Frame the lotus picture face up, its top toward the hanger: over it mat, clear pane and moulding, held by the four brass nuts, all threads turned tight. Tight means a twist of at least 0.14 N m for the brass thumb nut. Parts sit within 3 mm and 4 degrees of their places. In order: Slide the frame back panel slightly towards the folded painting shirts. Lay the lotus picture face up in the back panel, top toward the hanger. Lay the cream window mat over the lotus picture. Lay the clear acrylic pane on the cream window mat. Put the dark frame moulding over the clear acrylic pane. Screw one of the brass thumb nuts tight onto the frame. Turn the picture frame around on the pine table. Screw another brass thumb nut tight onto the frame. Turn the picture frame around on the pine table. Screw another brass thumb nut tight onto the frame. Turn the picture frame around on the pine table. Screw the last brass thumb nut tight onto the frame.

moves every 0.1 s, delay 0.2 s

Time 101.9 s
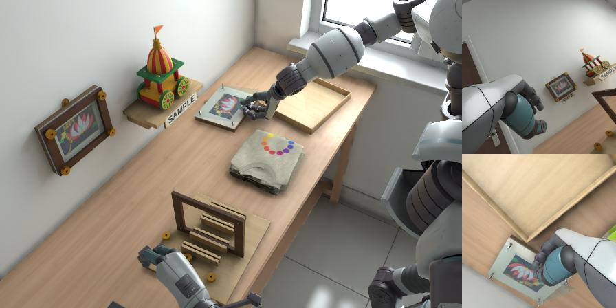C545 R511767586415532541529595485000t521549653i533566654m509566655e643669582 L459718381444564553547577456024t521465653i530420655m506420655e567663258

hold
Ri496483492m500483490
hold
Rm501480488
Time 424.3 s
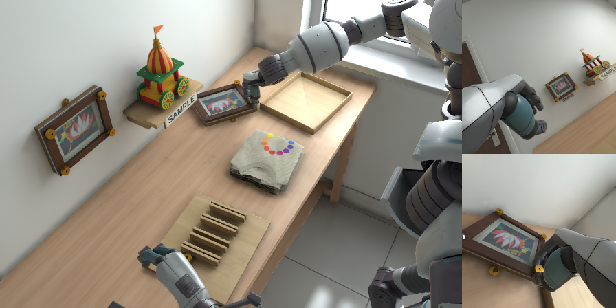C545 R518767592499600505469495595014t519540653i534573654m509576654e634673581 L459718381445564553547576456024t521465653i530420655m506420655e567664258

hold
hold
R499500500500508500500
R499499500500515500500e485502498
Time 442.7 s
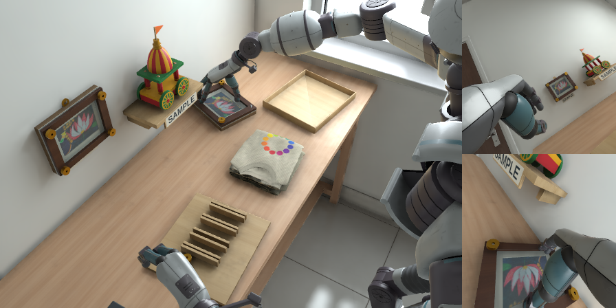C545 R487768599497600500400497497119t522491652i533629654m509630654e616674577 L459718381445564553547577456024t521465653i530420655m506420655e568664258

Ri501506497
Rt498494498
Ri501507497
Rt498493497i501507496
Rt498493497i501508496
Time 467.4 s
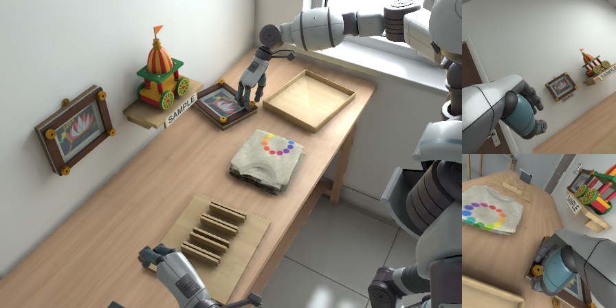C545 R518766590499600500431500427036t521530653i534586654m509586654e634679580 L459718381445564553547576456024t521465653i530420655m506420655e568664258

R499499500501466498500e454497487
R499499500501482498500
hold
hold
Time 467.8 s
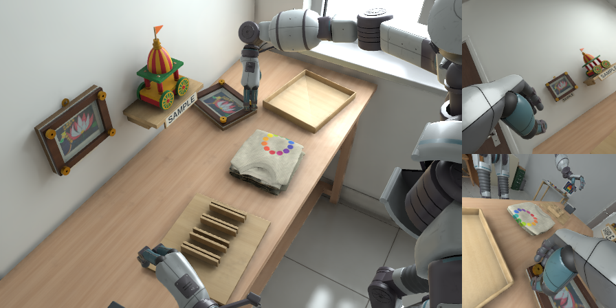C545 R517766590499600499488499401036t521530653i534586654m509586654e613682574 L459718381445565553547576456024t521465653i530420655m506420655e567664258

hold
hold
Rt501499500
Rt501503500i500497500m500497500
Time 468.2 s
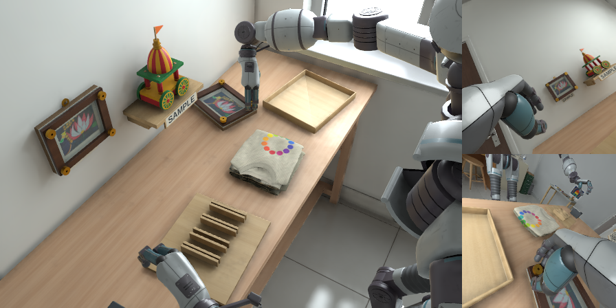C545 R517766590500600499493499400036t521530653i534586654m509586654e610681573 L459718381445564553547577456024t521465653i530420655m506420655e567664258

R501499501t500507500i500493500m500494500
Rt500510500i500490500m500491500
R501500501500501500500t500501500i500499500m500501500
R500500501500502500500t501504499i500498499m500498499
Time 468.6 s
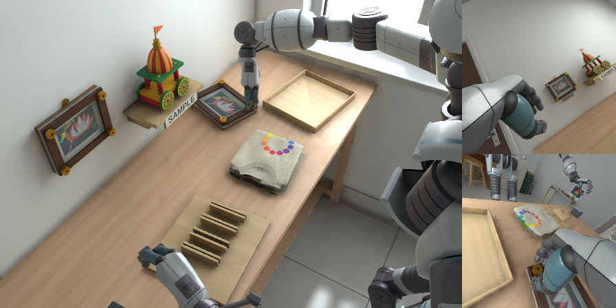C545 R517766590500600500493500400031t521532653i534583654m509583654e610681573 L459718381445564553547577456024t521465653i530420655m506420655e567664258

R500500501500503500500t501510497i499495498m500495498
R500500500500509500500t502519495i499490498m500490497
R501500499500518500500t501517495i499490498m500491498
R501500500501533500500t501513496i499493498m500494498e543498513
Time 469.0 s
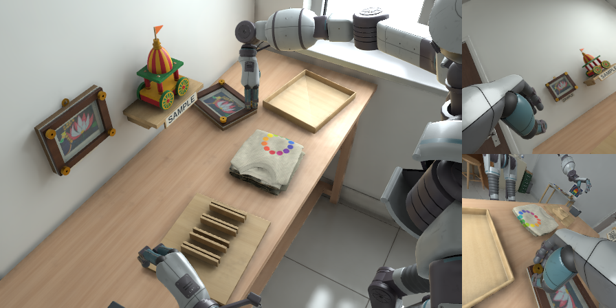C545 R517766590500600500489500401018t522540652i533578654m509578653e612681574 L459718381445564553547576456024t521465653i530420655m506420655e567664258

R501501500501546501500t502514496i499492498m500493498
R502501500500550501500t503516495i498491497e560492513
R501500499499548502500e552484510
R500501499499542502500m499493497
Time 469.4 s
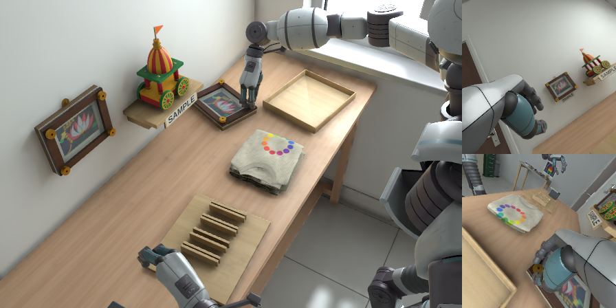C545 R517766590501600501448502414016t521541652i534577654m509577653e626681578 L459719381445564553547576456024t521465653i530420655m506420655e568664258

R500501499500534501500e527478507
R500501499500528501500e514471507
R501501500501526501500e509467505
R501501500501525501500
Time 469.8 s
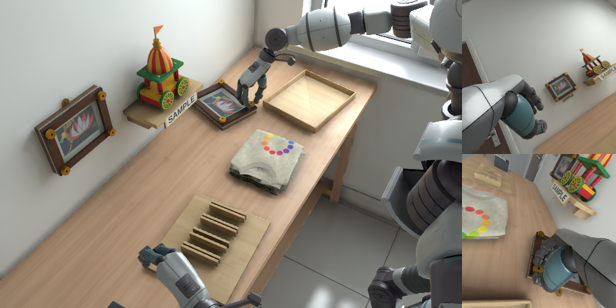C545 R518766590501600500409501460015t521541652i534577654m508576653e642673582 L459718381445564553547577456024t521465653i530420655m506420655e567664258

R500501500500523501500e502479502
R500501499500521500500e498480502
R500501500500520500500
R500501500500520500500e499492501
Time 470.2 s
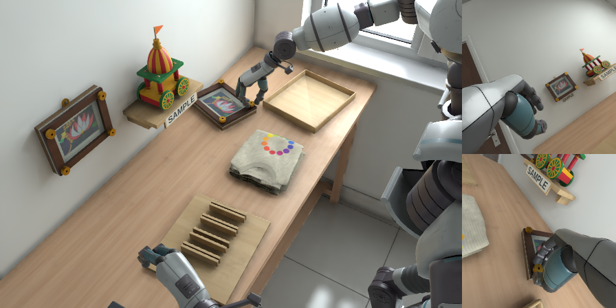C545 R518766590500600500400500495015t521541652i534577654m508576653e644662583 L459718381445564553547577456024t521465653i530420655m506420655e567664258

R500501500500521500500
R500501500500524500500
R499501500501528500500
R499501500501530500500
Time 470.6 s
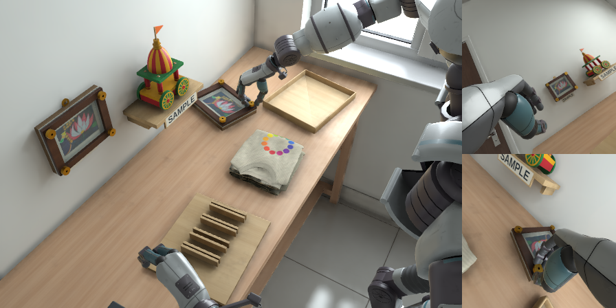C545 R518766590500600500403500524015t521541652i534577654m508576653e644658584 L459718381445564553547576456024t521465653i530420655m506420655e568664258

R499500501501534500500e489511498
R499500501500542499500
R498500500500550499500e466512496
R499501500501554499500
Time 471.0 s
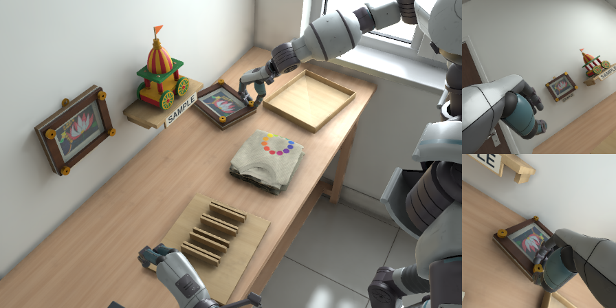C545 R518766590500600500422500563015t521541652i534577654m508576653e643663583 L459718381445564553547577456024t521465653i530420655m506420655e568664258

R499500500502555499500e451514491
R499500500501555498500
R498500500500556498500e447516485
R499500500500556498500
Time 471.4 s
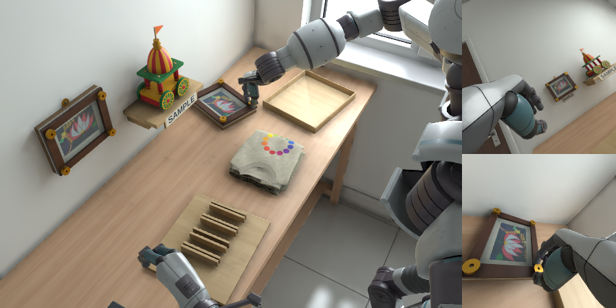C545 R517766590498600499486500599015t521541652i534577654m508576653e628669581 L459718381445564553547576456024t521465653i530420655m506420655e568664258

R499500499500556498500t505516495m500494498e452518480
R499500499500555498500
R499500499500552498500
R500500498499544498500e470515483
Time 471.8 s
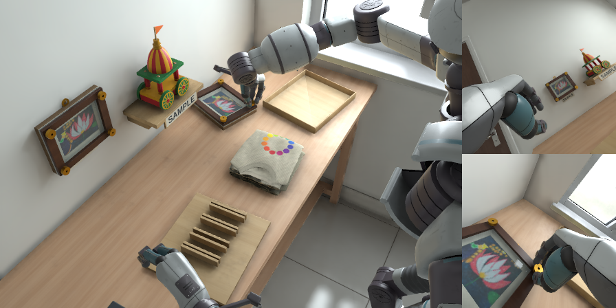C545 R517766590498600500562501579015t521541652i534577654m508576653e609676574 L459718381445564553547576456024t521465653i530420655m506420655e568664258

R500500498499532498500
R501500499499517499500
R501500499
hold
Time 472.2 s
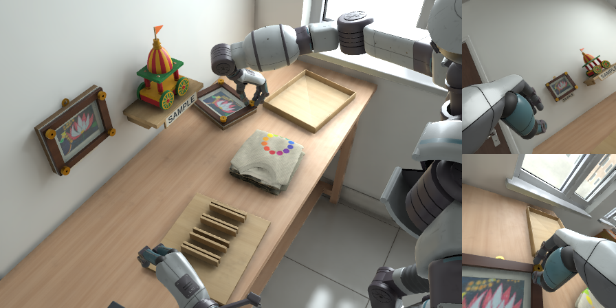C545 R517766590499600500596500527014t523542652i534577654m508576653e597682567 L459718381445564553547576456024t521465653i530420655m506420655e567664258

Rt502514495m500493497
hold
Rt501509497i499494498m500496498
Rt500502500i500499500m500499500
Rt500499500i500501500m500501500
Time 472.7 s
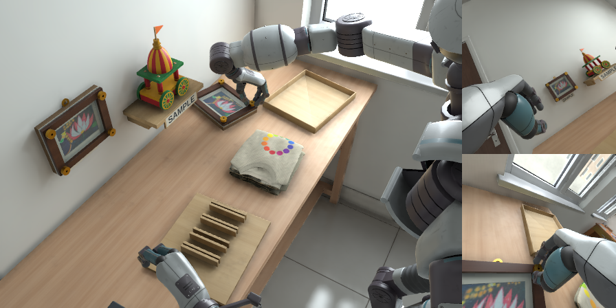C545 R517766590500600500598500522016t523541652i534578654m508577654e596683566 L459718381445564553547577456024t521465653i530420655m506420655e567664258

hold
R500500500500499500500t500499500i500501500m500501500
R500500500500497500500i500501500m500501500
R500500500500494500500t500496500i500504500m500504500
R500501500500489500500t500492501i499507500m500508500
R500501500500480500500t499491501m501509500
R501500500500464500500i500503500m501505501e520487513
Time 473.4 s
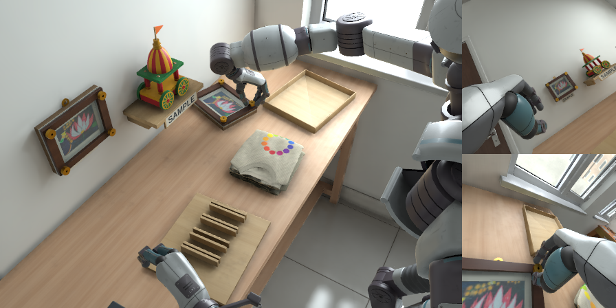C545 R517766590500600500596500527020t523539652i534580654m508579654e597682567 L459718381445564553547577456024t521465653i530420655m506420655e567664258

R501499500500451500500
R501499499500446500500e537479520
R502501499500445500500m500499500
R501500500500445501500e547481518
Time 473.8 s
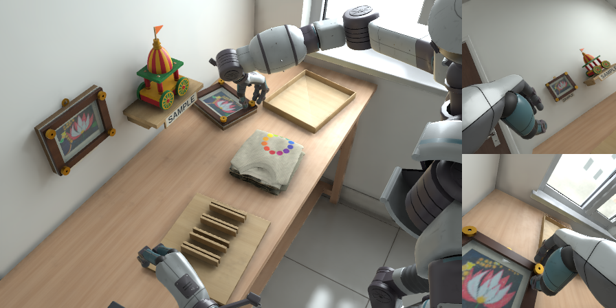C545 R517766590500600500573500568036t522531653i534586654m509587655e605678572 L459718381445564553547577456024t521465653i530420655m506420655e567664258

R501499500499445501500
R501499500499445501500e551483514
R502501499499445501500
R501499500499445502500e548486508
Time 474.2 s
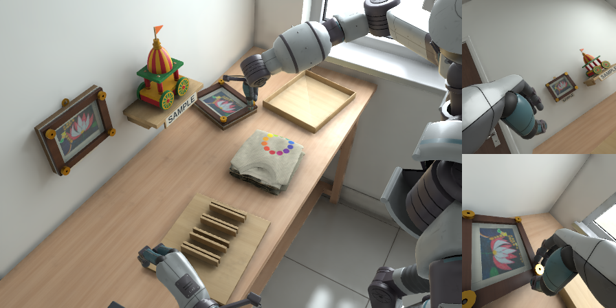C545 R517766590501600500501500600036t522530653i534586654m509586655e622670579 L459718381445564553547577456024t521465653i530420655m506420655e568664258

R501499501499448502500
R501499501498455502500e528486503
R501501501498461501500
R499499501498466501500e505480502
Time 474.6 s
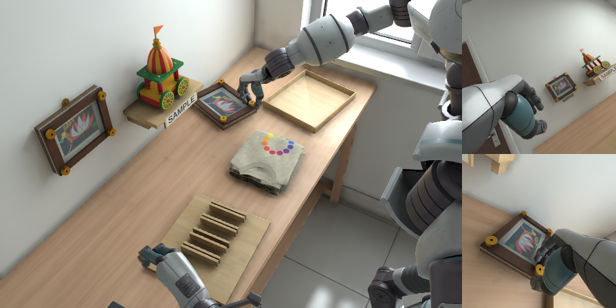C545 R517766589502600501430500571036t522530653i534586654m509586655e640664583 L459718381444564553547577456024t521465653i530420655m506420655e568664258

R500500502499472501500
R499498502499478501500
R500499502499481501500e494488500
R500499501499481501500
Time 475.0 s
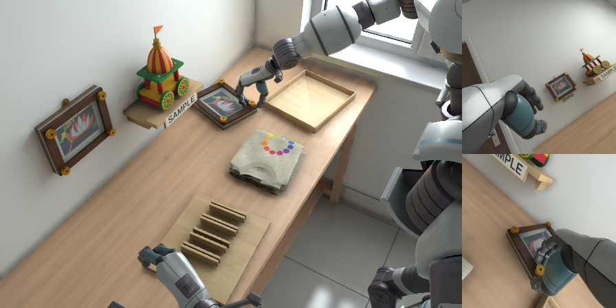C545 R518767589501600501404501528035t522530653i534586654m509586654e643658584 L459718381445564553547576456024t521465653i530420655m506420655e568664258

R499499501499481500500e500508500
R500501501499480499500e505524499
R500501501499478500500e506532498
R499498501500476501500e503532497
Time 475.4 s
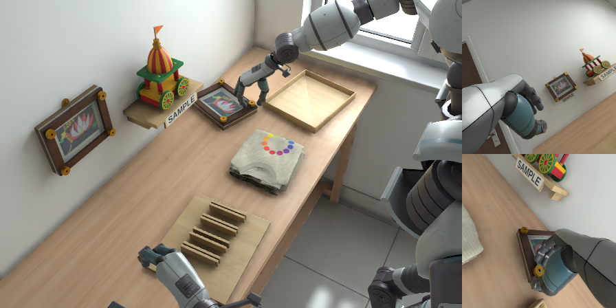C545 R517766590500600501400500500035t522530653i534586654m509586654e642656584 L459718381445564553547576456024t521465653i530420655m506420655e567664258

R500501499500475500500e498533496
R499499500500474500500e492530495
R499499501500468500500e483535492
R499501501500460500500
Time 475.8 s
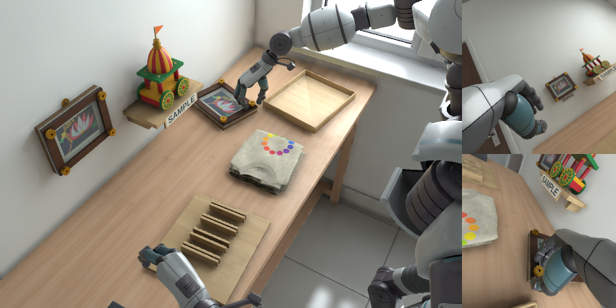C545 R517766590500600501406500467035t522530653i534586654m509586654e643669582 L459718381445564553547576456024t521465653i530420655m506420655e568664258

R500503501499453499500
R499501501500449499500
R498500500500451499500
R498499500501459499500
